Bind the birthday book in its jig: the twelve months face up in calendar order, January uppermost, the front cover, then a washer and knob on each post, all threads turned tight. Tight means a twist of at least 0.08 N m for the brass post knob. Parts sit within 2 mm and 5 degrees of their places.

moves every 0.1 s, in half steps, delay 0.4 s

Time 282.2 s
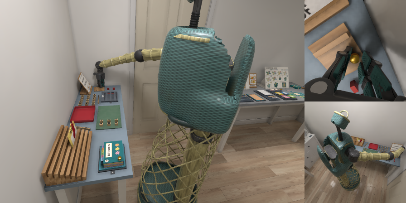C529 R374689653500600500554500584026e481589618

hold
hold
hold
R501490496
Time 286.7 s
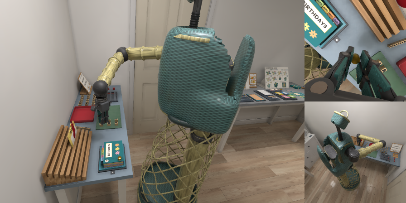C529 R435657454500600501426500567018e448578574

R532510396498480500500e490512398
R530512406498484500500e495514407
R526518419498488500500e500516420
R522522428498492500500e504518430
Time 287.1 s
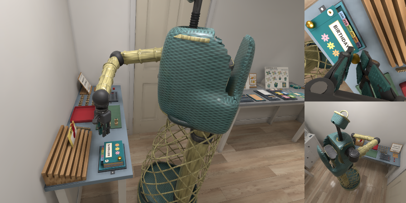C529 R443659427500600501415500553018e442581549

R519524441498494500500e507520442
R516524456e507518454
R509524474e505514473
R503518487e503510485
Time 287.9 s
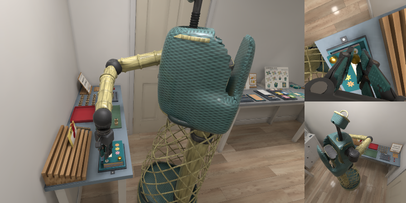C529 R453668399500600500409500541018e441588517

hold
R500500500
hold
hold
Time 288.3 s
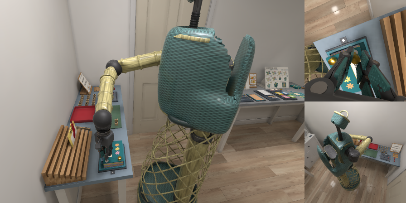C529 R452669398500600500408500540018e442589517

R500500502
hold
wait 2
R500506500
R502514502
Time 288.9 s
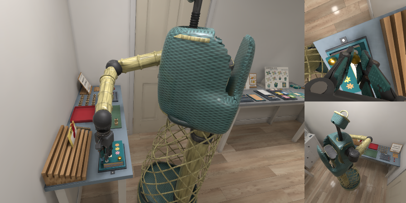C529 R452669399500600500408500540018e442589517

R502520502
R502524500e504514499
R500520498e504514501
R500512500e502506500
Re500500500
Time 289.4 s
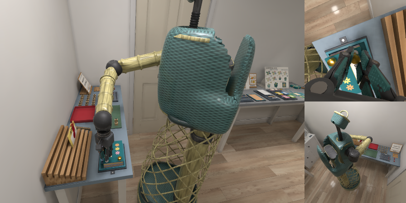C529 R453671399500600500408500540018e442589517

R500502500
hold
hold
R500502500
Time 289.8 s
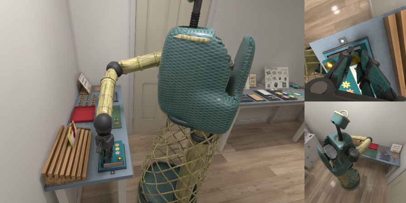C529 R453675399501600500408500540018e443591516

R500504500
R500506500
R500508500
R500506500
R500504500
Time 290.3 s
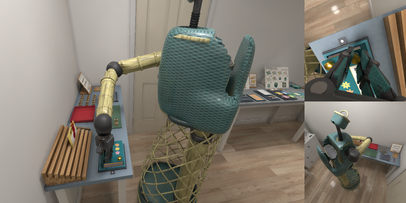C529 R453675399500600500408500540018e443592516

hold
hold
R500502500500532500500e506518507
R500502500500566500500e510532508
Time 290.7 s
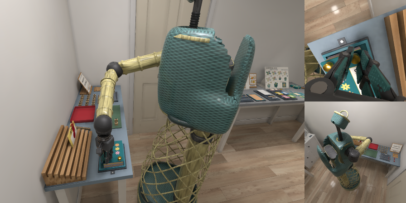C529 R453677399500600500408500540018e443592516

R500502500500586500500e512538508
R500502500500598500500e515542511
R500502500500604500500e518548509
R500502500500604500500e520548506
R498502500500608500500e522550506
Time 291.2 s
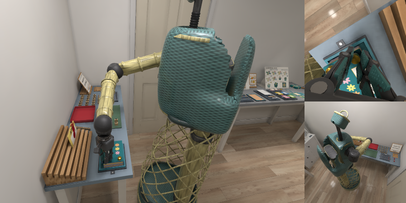C529 R453677399500600500420500560018e444595517

R498502500500610500500e524552505
R498502500500610500500e527556505
R498502500500610500500e529556502
R498502502500610500500e533558501
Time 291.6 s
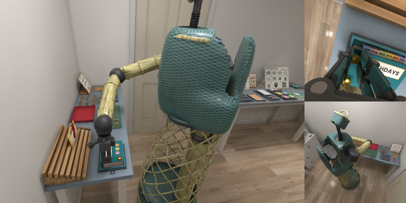C529 R453677399500600500483500599018e447605518

R498502502500610500500e536560499
R498502502500610500500e538560496
R498504502500612500500e542562496
R498504502500614500500e547566492
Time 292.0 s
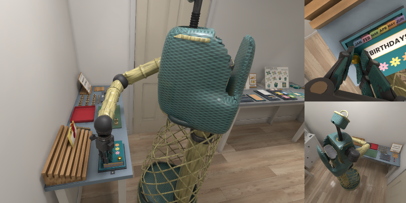C529 R453677399500600500561500579018e453616519

R496504503500616498500e553566489
R496504503500616498500e556566487
R496504503500614500500e562564481
R498504502500610500500e563560477
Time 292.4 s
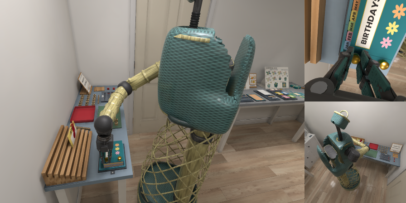C529 R453677399500600500600500508018e461629518

R497504505500602500500e557552478
R497504505502592500500e527526491
R498504502502588500500e498500500
R498504502500588500500e495496505
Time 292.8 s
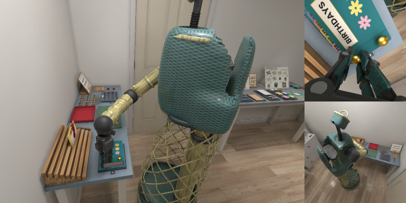C529 R453677398500600500570500429018e473643515

R498504502500588500500e502502502
R498504502502588500500e498500502
R498504502502586500500e502502500
R498504502500580500500e500500502
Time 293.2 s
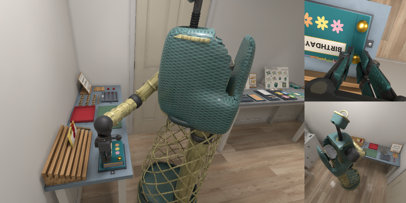C529 R453677398500600500505500400018e480649512

R498504502500570500500e482484512
R498504502500548500500e472476514
hold
R498504502502504500500
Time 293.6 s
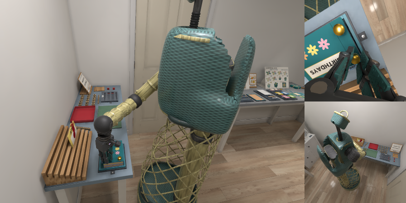C529 R453677398500600500443500418018e480650512

hold
hold
R498504502500500500510
R498504502500500500506
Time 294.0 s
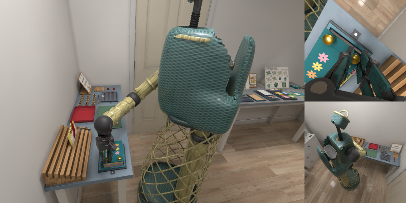C529 R453677398500600500417500444018e477647514

hold
hold
R500498500500482500500
R500498500500454500500e471472510
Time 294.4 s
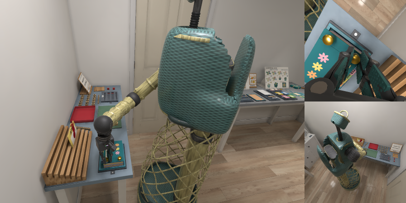C529 R453677398500600500417500444019e477647513

R500500500500426500500e460458514
R500500500500406500500e450448516
R500498500500394500500e446440517
R500498500500390500500e448438515
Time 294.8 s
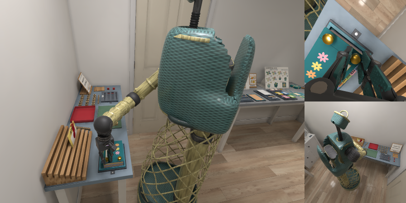C529 R453677399500600500420500440024e476646514

R500498498500390498500e453438511
R502500498500390498500e457438509
R502498500500390498500e460438506
R500498500500390498500e464442503
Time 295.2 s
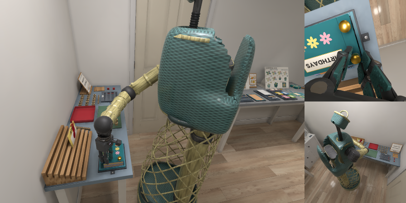C529 R453677399499600501475500403024e465635517

R500498500500390500500e467444500
R500498500500390500500e471444498
R502498498500392498500e474446495
R500500500500394498500e477450497
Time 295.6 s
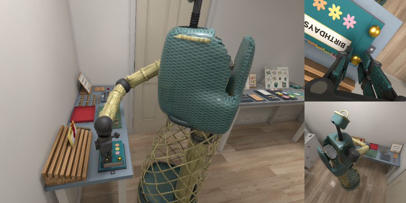C529 R453677399500600501555501416024e456621519

R500500500500394500500e479450496
R500498500500396500500e480452494
R502498500500396498500e482454493
R500500500500396498500e485458495
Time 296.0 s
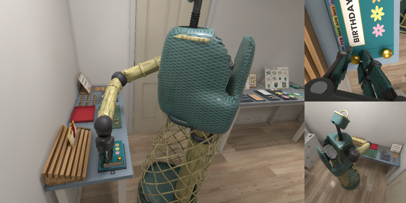C529 R453677399500600501599500484024e449609518

R500500500500394500500e486458493
R500498500498396500500e488460492
R500498500500396500500e490462492
R500500500500394500500e491466487
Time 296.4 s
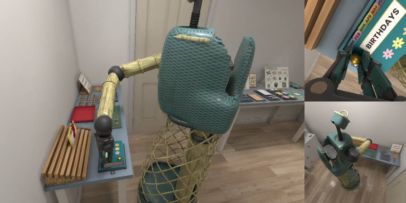C529 R453677399500600501580500559024e445598517

R502500500500396500500e492466489
R500498500500396500500e492466491
R500498500500398500500e494468489
R500500500500414498500
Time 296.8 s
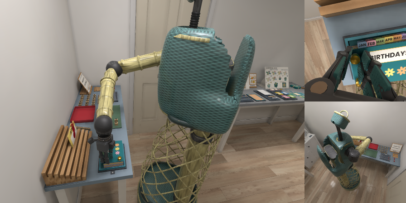C529 R453677399500600500514500599024e442589515

R500500500500436498476e497484495
R500500500500464500500
R500500500500488500500
hold
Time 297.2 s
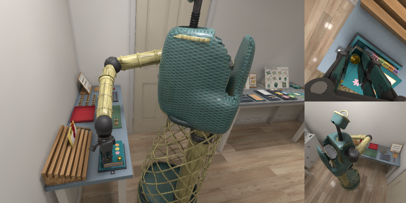C529 R453677399499600500439499579024e441582512

R500500500500504500500
R500500500500528500500e501508506
R500500500500558500500e504518507
R500500500500584500500e504524511
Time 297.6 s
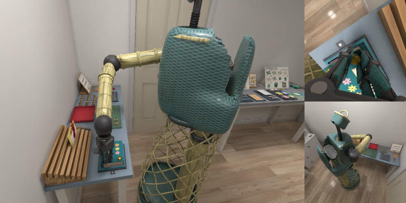C529 R453677399500600500418500557018e440579512

R500500500500596500500e506530509
R500500500500600500500e507532513
R500500500500604500500e508534511
R500500500500604500500e508534511
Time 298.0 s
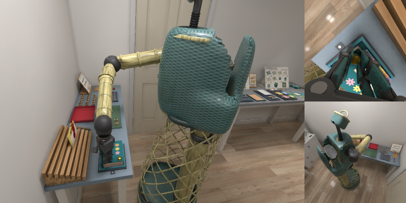C529 R453677399500600500432500574018e440581512

R500500500500604500500e510538510
R500500500500604500500e512540510
R500500500500604500500e512540510
R500500500500602500500e514542507
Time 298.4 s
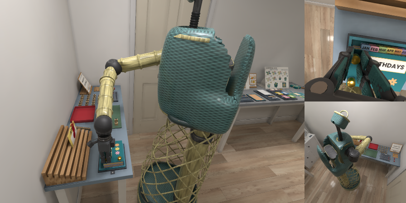C529 R453677399500600500501500600018e442588515

R500500500500602498500e516544509
R500500500500604500500e518546507
R500500500500604500500e520548506
R500500500500606500500e522550506
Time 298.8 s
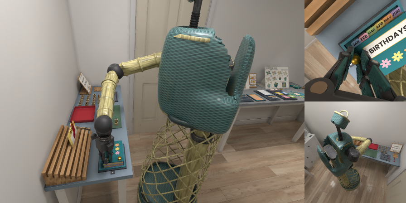C529 R453677399500600500572500569018e444596517

R500500500500608500500e526552505
R500500500500608500500e527554505
R500500500500608500500e531556502
R498500500500608500500e533558501
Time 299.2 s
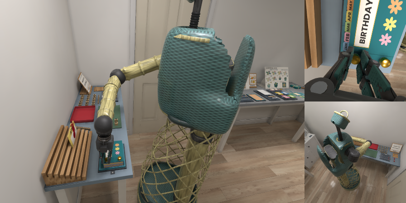C529 R453677399500600500600500498018e448607519

R498500500500610500500e536558499
R498502500500612500500e542560496
R498502500500614500500e546562495
R498502502500614500500e549564492
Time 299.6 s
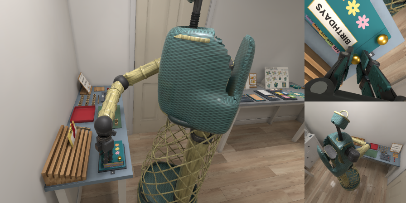C529 R453677399500600500567500426018e454618519

R498502502500612500500e553564489
R498502502500612502500e556564485
R498502502500600502500e533536491
R498502502500576500500e491490506
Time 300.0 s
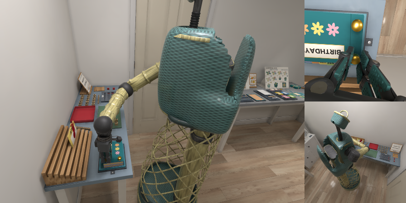C529 R453677398500600501488501401018e463632518

R498502502500546500500e476472511
hold
R498502502500504502500
hold
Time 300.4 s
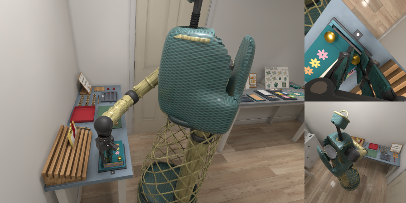C529 R453677398500600500419500441018e473643515

R498502502500498500510
R498502502500498500506
hold
hold
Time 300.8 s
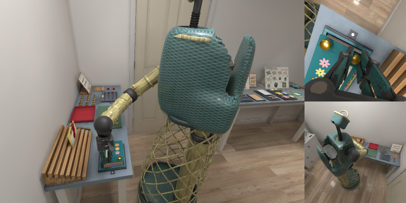C529 R453677398500600500409500459018e470640516

R502498498
hold
hold
R500500500500480500500
